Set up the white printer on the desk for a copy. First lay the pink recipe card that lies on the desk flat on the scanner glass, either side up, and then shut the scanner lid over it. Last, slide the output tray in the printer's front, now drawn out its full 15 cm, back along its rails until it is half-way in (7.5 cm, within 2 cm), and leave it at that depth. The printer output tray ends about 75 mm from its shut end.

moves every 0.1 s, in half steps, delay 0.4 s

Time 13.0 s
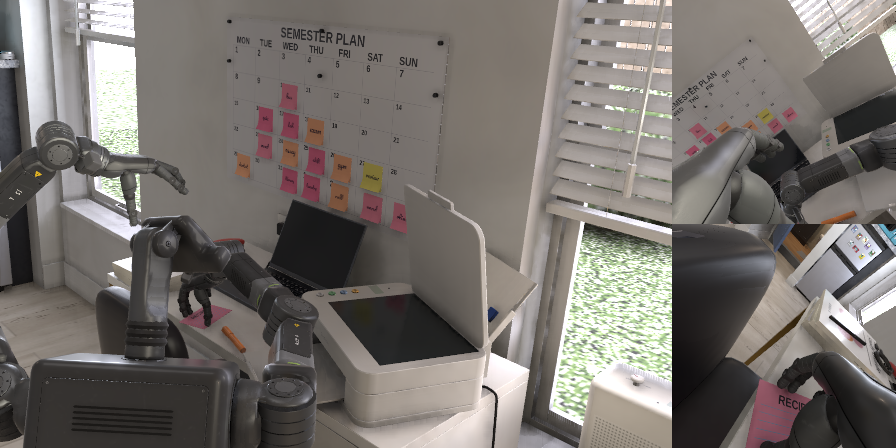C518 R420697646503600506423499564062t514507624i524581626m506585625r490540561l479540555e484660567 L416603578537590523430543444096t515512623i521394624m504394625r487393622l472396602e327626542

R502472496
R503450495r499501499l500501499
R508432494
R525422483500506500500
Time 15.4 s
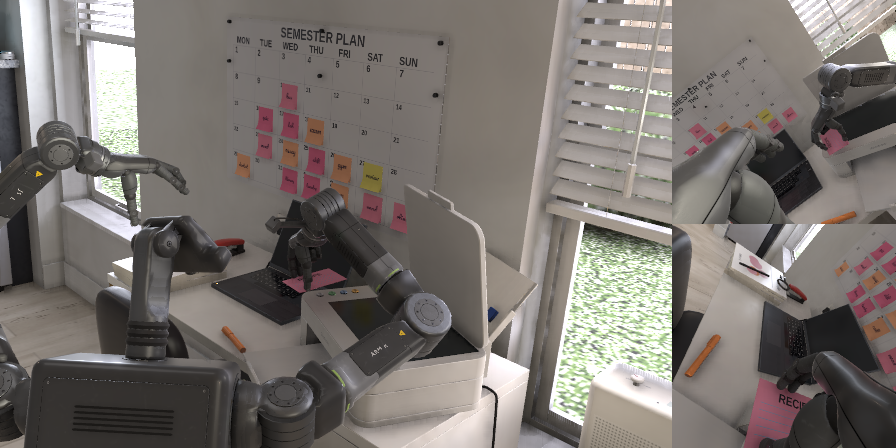C518 R492651606506600505466498594059t516509625i524580626m506586626r490542556l478541551e550645536 L416603578537590523430543444096t515512623i521394624m504394625r487393622l472396602e327626542

R584512445500516500500
R566528457499514498500
R544540469499510498500
R528548480499508498500
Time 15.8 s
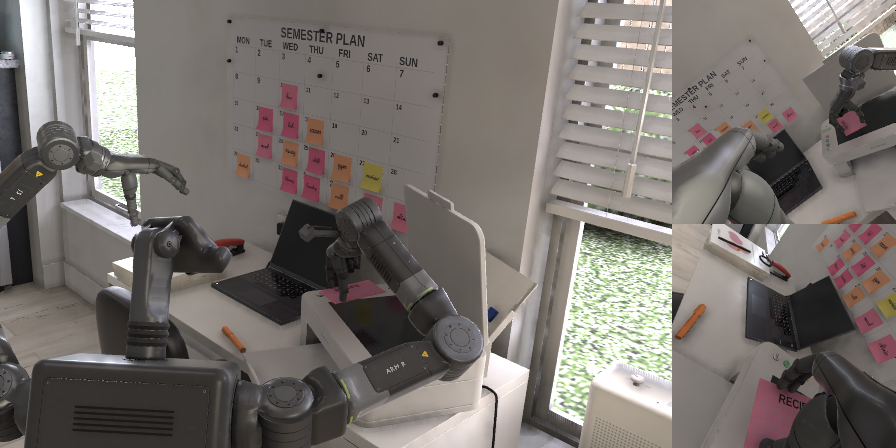C518 R513652595506600503477498597059t516509625i524580626m506586626r490542556l478541551e561648520 L416603578537590523429543444096t515512623i521394624m504394625r487393622l472396602e327626542

R520544486
R509532492500502500500
R502520496t500511499r500501500
R497508497t500505500i500502500m500497499r500500501l500500501 L497498497
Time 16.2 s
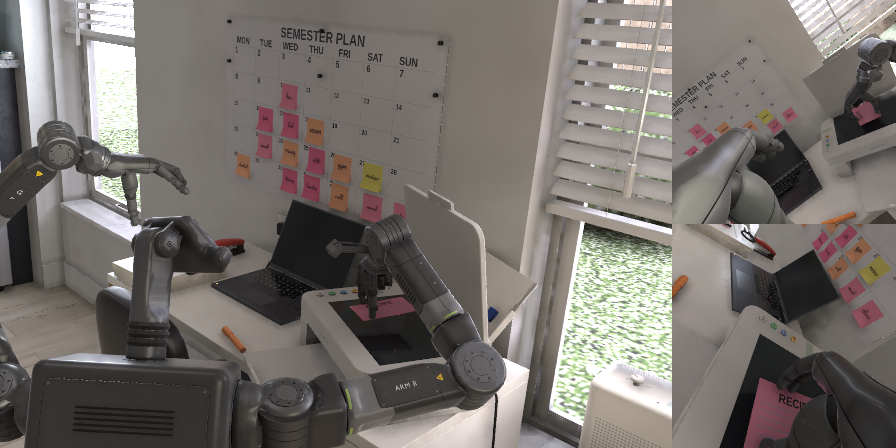C518 R526659587506600503486498599059t516509625i524580626m506586626r490542556l478541551e566653507 L416603578537590523429543444096t515512623i521394624m504394625r487393622l472396602e327626542

Rt499495500i500511500m500505499r500499504l501499503
Rt499488500i500517500m500511500r500499506l501498507
Rt499486500i500517500m500511500r500499505l500499504
Ri500509499l500499502
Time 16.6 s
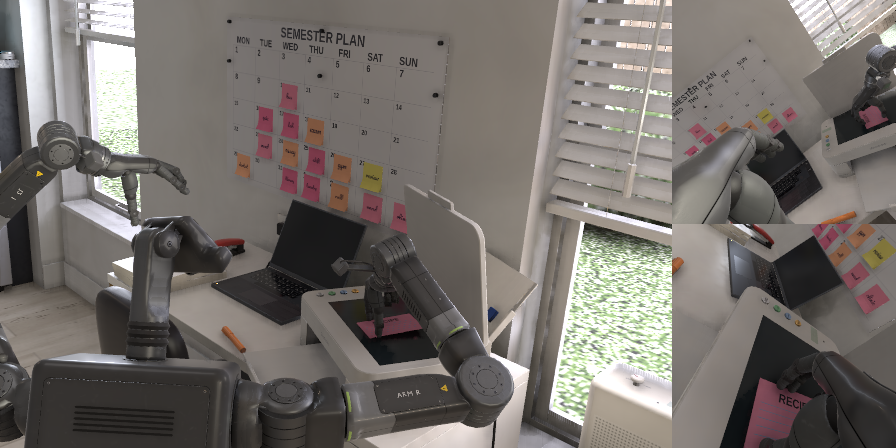C518 R528666586506600502488499599059t516509625i524580626m506586626r490542556l478541551e567655503 L416603578537590523429543444096t515512623i521394624m504394625r487393622l472396602e327626542

Rr500500502l500500502
Rt501500500i500500499r500500502
hold
Rr500500502l500500502
